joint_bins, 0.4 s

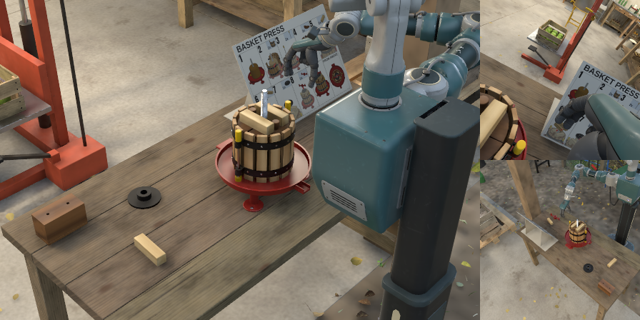R joints 95 85 -96 114 75 -52 41, 511 -324 283, 2 18 -98, 100 -5 1, 67, tips 15 4 125, 24 86 125, 6 87 125, -10 40 66, -21 39 59. Torso joints 699. Base. Camera -573 988 1258, 57 -57 -59, -71 -71 0

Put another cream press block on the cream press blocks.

128 129 129 126 130 128 124 120 128 135 128 128 123 128 128 123 127 128 128 128 128 128 128 128 128 128 128
